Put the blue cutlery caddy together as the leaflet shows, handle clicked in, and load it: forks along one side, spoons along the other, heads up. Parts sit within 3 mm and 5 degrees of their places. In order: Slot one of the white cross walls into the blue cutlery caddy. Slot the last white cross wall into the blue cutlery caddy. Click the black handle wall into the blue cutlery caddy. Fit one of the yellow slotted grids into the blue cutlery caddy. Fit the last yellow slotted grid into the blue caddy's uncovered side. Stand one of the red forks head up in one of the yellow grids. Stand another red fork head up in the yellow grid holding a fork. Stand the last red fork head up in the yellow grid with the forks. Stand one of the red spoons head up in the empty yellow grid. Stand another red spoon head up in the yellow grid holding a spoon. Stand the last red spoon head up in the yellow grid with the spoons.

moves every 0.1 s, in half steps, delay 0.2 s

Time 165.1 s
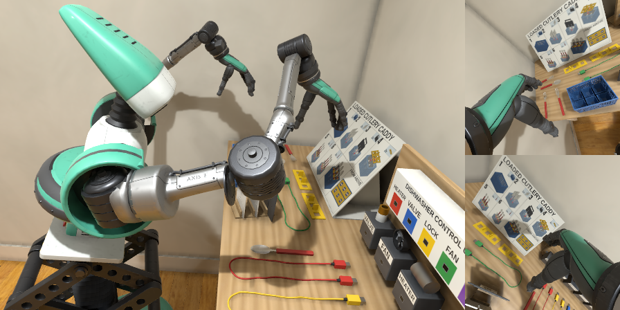C526 R562573451500600500597500524096t515488623i521606624m504606625r487607622l472604602e516571377 L509576528499600500403499476096t515512623i521394624m504394625r487393622l472396602e426576560

hold
R499494498 L499494498
R497484499e493480497 L497484499e506496501
R494470499e487462494 L496472498e507486500
R494456499501500497500e481446493 L494460499501500497500e502472499
R496452498e480442494 L494452499e501462497
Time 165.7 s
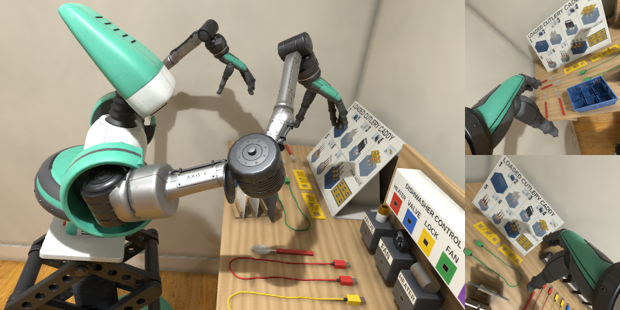C526 R562571451500600500597500524096t515488623i521606624m504606625r487607622l472604602e516570377 L508574528499600499403499476096t515512623i521394624m504394625r487393622l472396602e427576560

R497444499e477434498 L497444499e501454494
R498442501e479436504 L500442500e510456493
R500446500e482442505 L500446500e508458495
R502450499e482444502 L502452499e501456494
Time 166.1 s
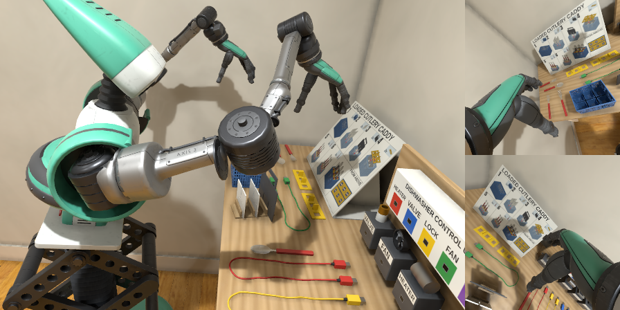C526 R561560451501600500597499524096t515488623i521606624m504606625r487607622l472604602e512557376 L507564528501600500403500476096t515512623i521394624m504394625r487393622l472396602e427568559

R500458500e484448501 L500456500e499458496
R500456500e484450501 L500456500e501458494
R500458500e487452502 L500458500e499460496
R502460499e487452502 L500458500e499460496
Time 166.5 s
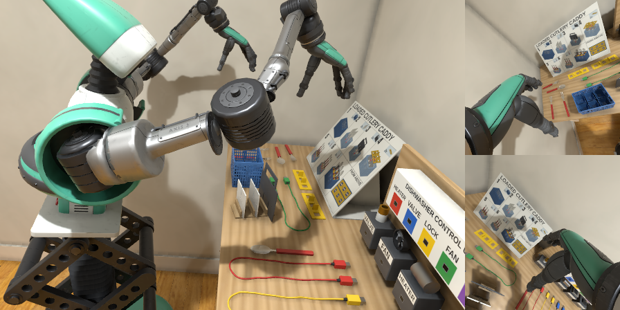C526 R561550451501600500597499524096t515488623i521606624m504606625r487607622l472604602e508545377 L508553528500600500403500476096t515512623i521394624m504394625r487393622l472396602e428560558

R500458500e487450502 L502456499e501460494
R500460500e487452502 L502460499e501462494
R500462500e489458502 L500464500e499466496
R501462502e491458504 L500464500e502468496
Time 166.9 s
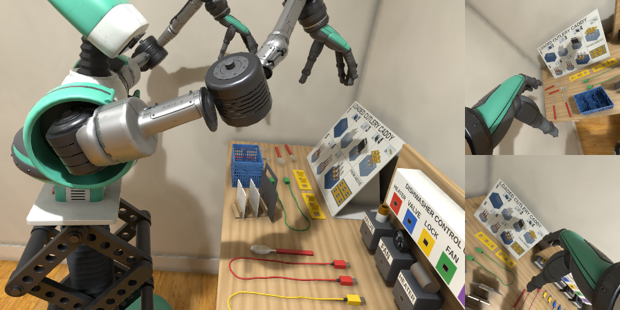C526 R562541451501600500597499524096t515488623i521606624m504606625r487607622l472604602e505535377 L508545528500600500403500476096t515512623i521394624m504394625r487393622l472396602e428551557

R501456502e489452505 L503456501e506462494
R502460499e489452502 L503458501e504462495
R502462499e489456502 L500460500498500501500e506466494
R502466499e492460503 L500466500e505472497
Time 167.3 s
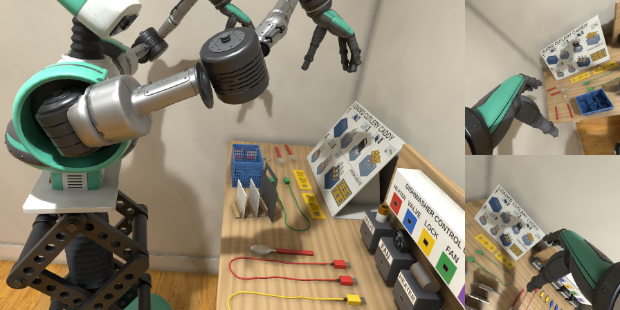C526 R562533451501600500597499524096t515488623i521606624m504606625r487607622l472604602e503526378 L508536528500600500403500476096t515512623i521394624m504394625r487393622l472396602e429544556

R500466500e492460503 L500466500e508474495
R501470502e494464502 L501470502e508476495
R503476501e496466501 L502476499e505480497
R502488499501500502500e499476498 L502488499e505490497
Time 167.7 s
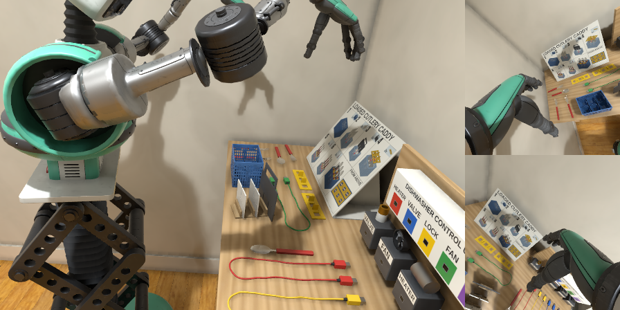C526 R562526451501600500597499524096t515488623i521606624m504606625r487607622l472604602e501517378 L508529528500600499403500476096t515512623i521394624m504394625r487393622l472396602e430538555

hold
L500502500501500502500
hold
R500496500
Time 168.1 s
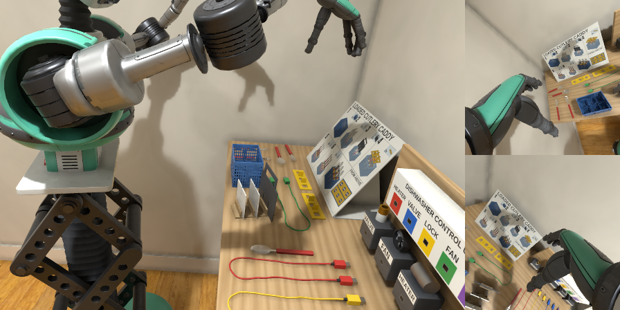C526 R562525451500600501597500524096t515488623i521606624m504606625r487607622l472604602e500513378 L508528528500600499403500476096t515512623i521394624m504394625r487393622l472396602e431536555

hold
hold
L499502498498502501500
L502508496497506499500
L504516495496508501500e498516501
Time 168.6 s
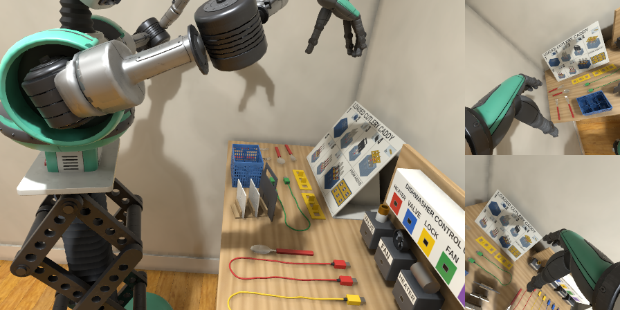C526 R562525451500600501597500524096t515488623i521606624m504606625r487607622l472604602e500513378 L508528528499600500403499476096t515512623i521394624m504394625r487393622l472396602e431536554

L505522492494512502500e504524499
L505530490494516502500e498526501
L504536488492520503500e497528502
L503538486491520501500e492534503
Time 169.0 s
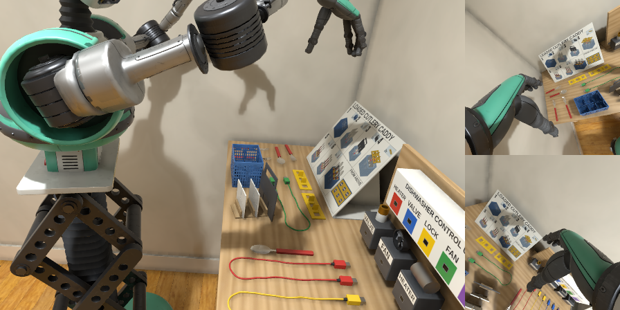C526 R562524451500600501597500524096t515488623i521606624m504606625r487607622l472604602e500512378 L509531527498600497402498482096t515512623i521394624m504394625r487393622l472396602e431538555

L503546486489522502500e496538501
L502546484488524500500e487538502
L499552484486526500500e482542502
L497550485484526498500e479544501
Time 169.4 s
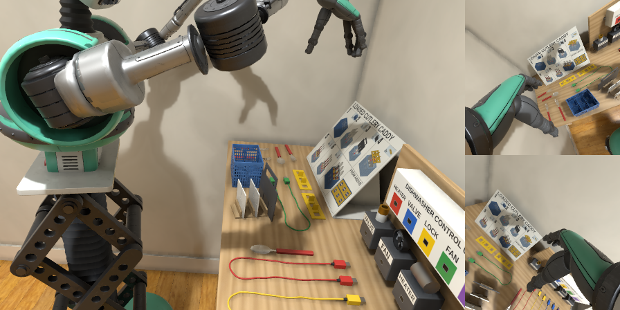C526 R562524451500600501597500524096t515488623i521606624m504606625r487607622l472604602e500513378 L510539524497600491400496496096t515512623i521394624m504394625r487393622l472396602e430545555

L494552487483524496500e478544500
L492552488485524495500e471546500
L490552488484522494500e466546499
L486550490483520492500e460544497
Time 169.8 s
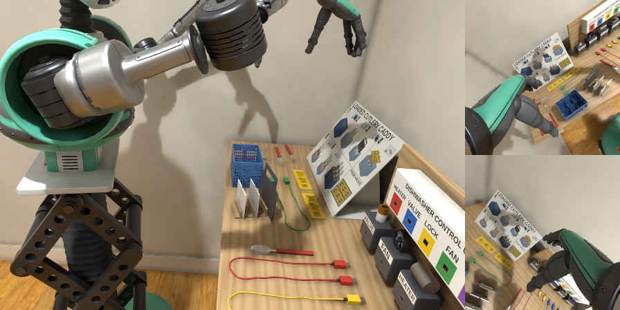C526 R562524451500600501597500524096t515488623i521606624m504606625r487607622l472604602e500513378 L509549521495598482401498515096t515512623i521394624m504394625r487393622l472396602e426554555

L484548494483518492500e457540497
L483548496485518491500e455538496
L482544498485516488500
L483540499485512488500
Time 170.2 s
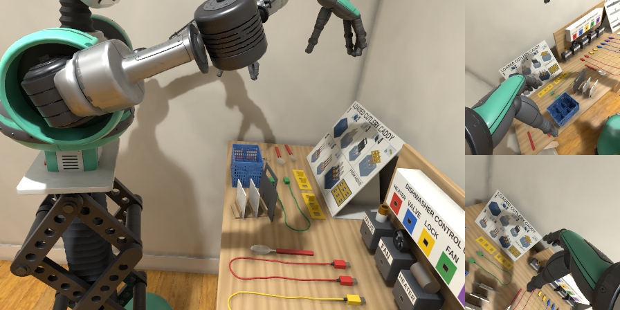C526 R562524451500600501597500524096t515488623i521606624m504606625r487607622l472604602e500512378 L507560518497596471404506529096t515512623i521394624m504394625r487393622l472396602e418563555

L481538500488510489500e451522494
L481536503490508488500e451516494
L479532504491506489500e451512494
L480528506492504488500e453508495
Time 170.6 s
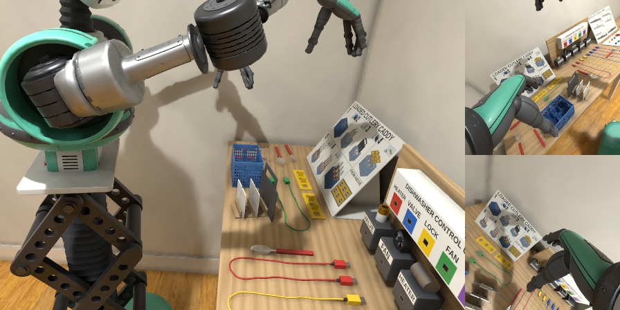C526 R562524451500600501597500524096t515488623i521606624m504606625r487607622l472604602e500513378 L504568517502592462409517537096t515512623i521394624m504394625r487393622l472396602e409569554

L481524508493504490500e455504496
L483522506495502489500e456500495
L484520505496502491500e462496496
L484518505497500492500e466494496
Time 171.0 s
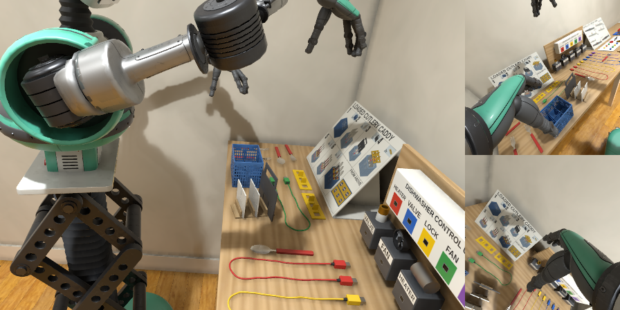C526 R562524451500600501597500524096t515488623i521606624m504606625r487607622l472604602e500513378 L500574519508590456412527538096t515512623i521394624m504394625r487393622l472396602e399571553

L486516507498500494500e469494496
L490512507500500493500e472492497
L492510505500500493500e477490498
L492508503e480492499
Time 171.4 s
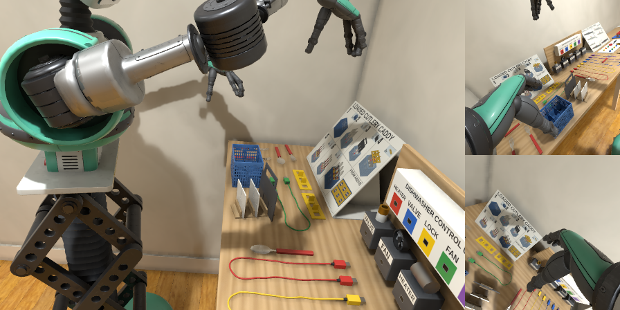C526 R562524451500600501597500524096t515488623i521606624m504606625r487607622l472604602e500513378 L497578520514588454414533538096t515512623i521394624m504394625r487393622l472396602e391570551

R500500500 L492506503501500497500e484494498
L497502502501500497500e490496499
L498502501e493498500
Le498498501
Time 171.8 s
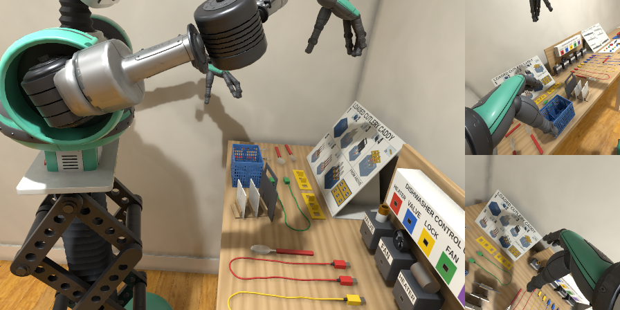C526 R562524451500600501597500524096t515488623i521606624m504606625r487607622l472604602e500512378 L496580521517587454415537538096t515512623i521394624m504394625r487393622l472396602e387568551

L498500501
hold
hold
hold
hold
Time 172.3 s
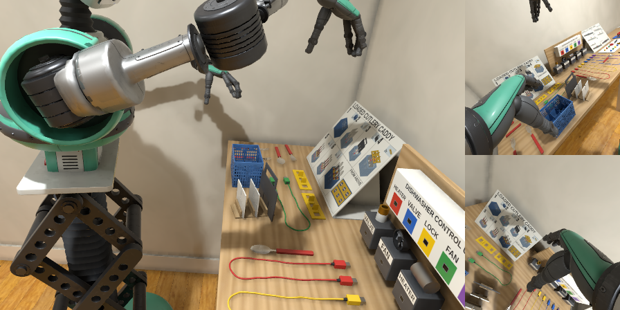C526 R562524451500600501597500524096t515488623i521606624m504606625r487607622l472604602e500513378 L495580521518587454415537538096t515512623i521394624m504394625r487393622l472396602e387568551

R497504502501500502500
R493508507504498507500
R489514512509496511500
R485518517513494513500
R481524522518494517500e506512491
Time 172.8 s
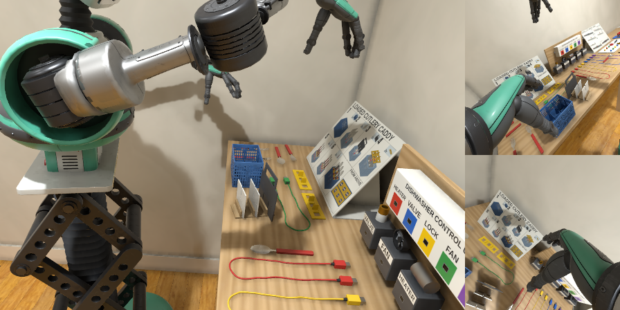C526 R561525452497600503597502525096t515488623i521606624m504606625r487607622l472604602e500513378 L495580521518587454415537538096t515512623i521394624m504394625r487393622l472396602e387568551

R476526525521494522500e506518487
R470526527525494527500e506518487
R463526531529494529500e509528485
R457524533532494534500e509528485
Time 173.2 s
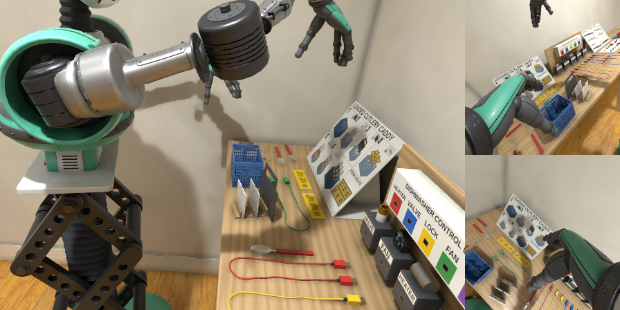C526 R557530458484598515595511530096t515488623i521606624m504606625r487607622l472604602e502516376 L495580521518587454415537538096t515512623i521394624m504394625r487393622l472396602e387568551

R451518534535494539500e507534478
R448514534538494544500e509534480
R444504532542496549500e507536474
R444496527543498555500e505540475
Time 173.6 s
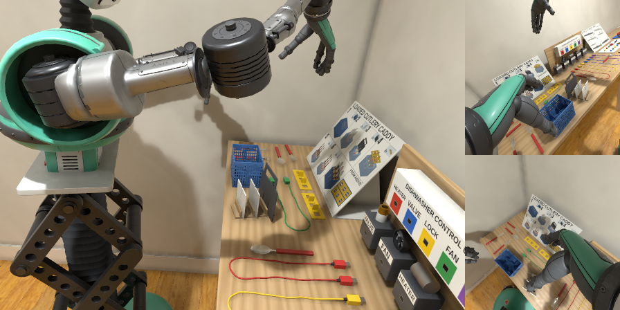C526 R546534465460585535589526538096t515488623i521606624m504606625r487607622l472604602e503522373 L495580521518587454415537538096t515512623i521394624m504394625r487393622l472396602e387568551

R442482521544498560500e504542473 Le498500501
R448476515544500564500e505552475
R452450507545502569500e501544473
R462454496545502576500e498550468
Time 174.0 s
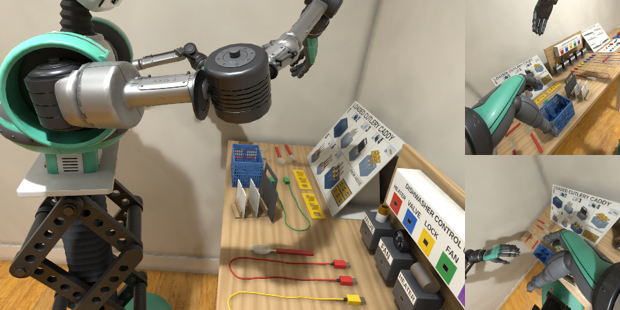C526 R534532471432550554574545551096t515488623i521606624m504606625r487607622l472604602e505530368 L495580521518587454415537538096t515512623i521394624m504394625r487393622l472396602e387569551

R471442485545502580500e494552466
R488436474543504584500e492548462
R505434463542504590500e489550462
R522436453541502593500e485556462
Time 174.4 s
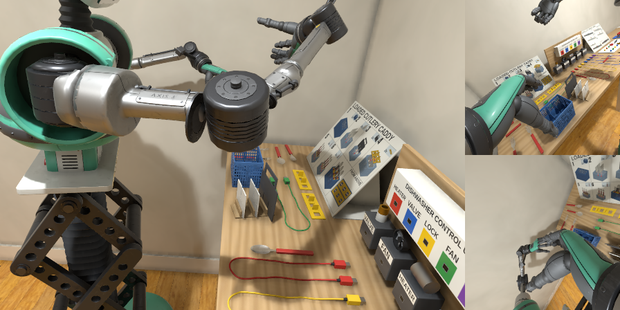C526 R526518471422491562546559566096t515488623i521606624m504606625r487607622l472604602e504539362 L495580521518587454415537538096t515512623i521394624m504394625r487393622l472396602e386568551

R537436440541502595500e482552462
R552448430538500599500e478550459
R567464423536498603500e477544458
R581480419534494604500e473544458
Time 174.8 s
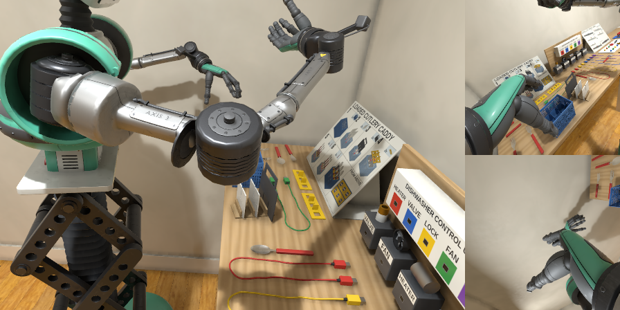C526 R532503460450431553509556582096t515488623i521606624m504606625r487607622l472604602e501549354 L495580521518587454415537538096t515512623i521394624m504394625r487393622l472396602e386568551

R590500415533492605500e471542459
R592518414534490607500e467542460
R591540417532488608500e462538456
R585560421531484606500e464530459
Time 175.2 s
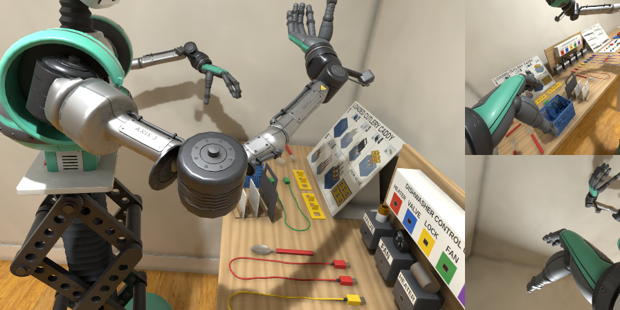C526 R551499443511406532473528592096t515488623i521606624m504606625r487607622l472604602e496558345 L495580521518587454415537538096t515512623i521394624m504394625r487393622l472396602e386568551

R577578428532482604500e462528460
R567592435532480604500e460524461
R554606443533478605500e458522461
R538616449533476605500
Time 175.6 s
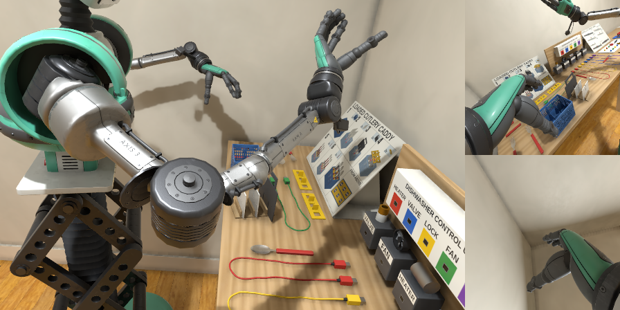C526 R570513427572433519458480589096t515488623i521606624m504606625r487607622l472604602e489564336 L495580521518587454415537538096t515512623i521394624m504394625r487393622l472396602e386568551

R521626455532476608500
R500628460532474608500e447520463
R480620465528474601500e447518466
R468602466521478587500e447518470
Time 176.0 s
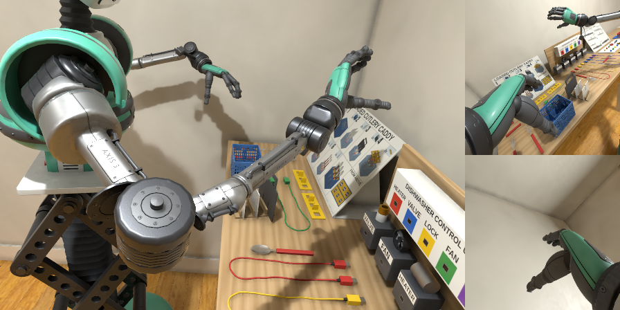C526 R578540417597495526477435573096t515488623i521606624m504606625r487607622l472604602e480568328 L495580521518587454415537538096t515512623i521394624m504394625r487393622l472396602e386568551

R463580465513480575500e452516474
R456566462509482566500e454514477
R453556461507484558500e455508479
R449548462503486553500e458502480
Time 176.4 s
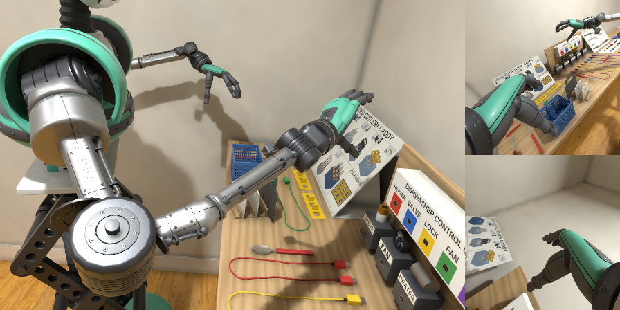C526 R571561411578545543511422562096t515488623i521606624m504606625r487607622l472604602e469572322 L495580521518587454415537538096t515512623i521394624m504394625r487393622l472396602e386568551

R444540462501488549500e458500480
R443536463500488548500e462498482
R444528465499490546500e467494483
R443524468498490542500e469492485
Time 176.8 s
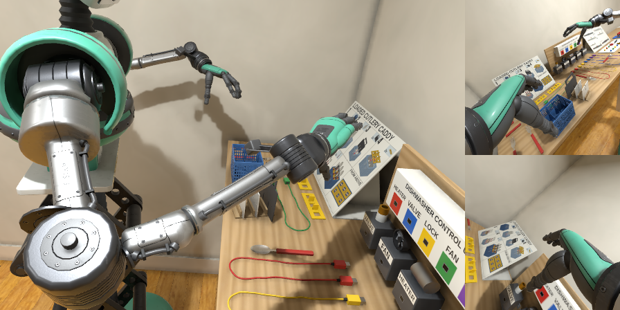C526 R559572403553568551533429562096t515488623i521606624m504606625r487607622l472604602e460573318 L495580521518587454415537538096t515512623i521394624m504394625r487393622l472396602e386568551

R442522469496490538500e471492485
R445516471497490535500e475490488
R448512474496490534500e478490488
R451508477495492529500e480490491
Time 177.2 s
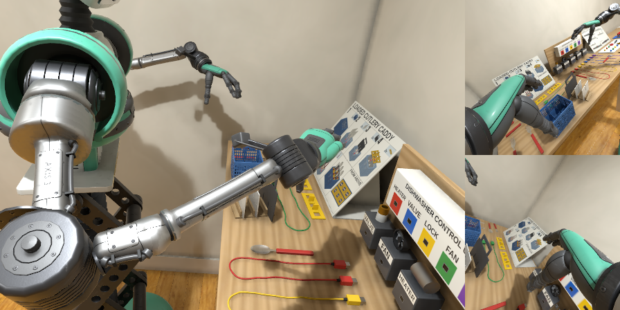C526 R546577397527581553547441566096t515488623i521606624m504606625r487607622l472604602e453572315 L495580521518587454415537538096t515512623i521394624m504394625r487393622l472396602e386568551

R455506479495494525500e483490492
R461506480495494522500e485490491
R466504484496494519500e487490492
R472502487496496517500e491490494
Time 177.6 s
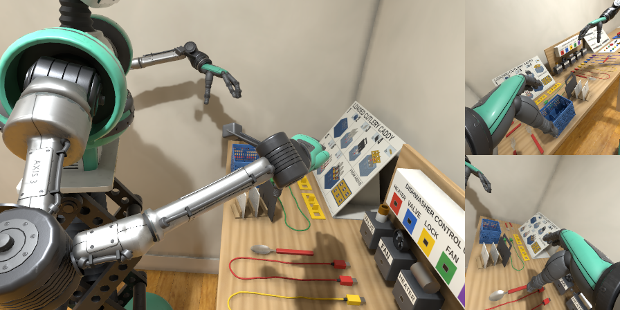C526 R535579392508585551554453570096t515488623i521606624m504606625r487607622l472604602e448570313 L495580521518587454415537538096t515512623i521394624m504394625r487393622l472396602e386568551

R476500489497496514500e492492495
R483502492497496509500e495494496
R490500495499498506500e496496498
R493500497
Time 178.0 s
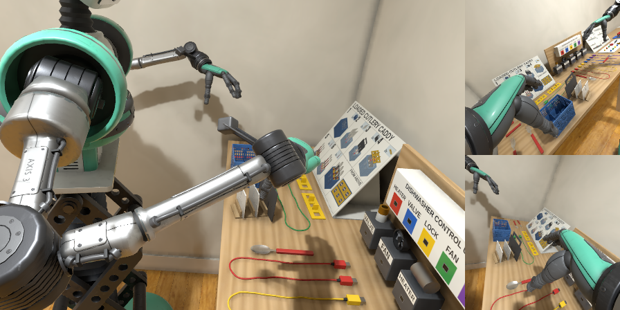C526 R529580390497587549557461572096t515488623i521606624m504606625r487607622l472604602e446569311 L495580521518587454415537538096t515512623i521394624m504394625r487393622l472396602e386568551

hold
R500500500
hold
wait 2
Ri501500500r500492501l500499501
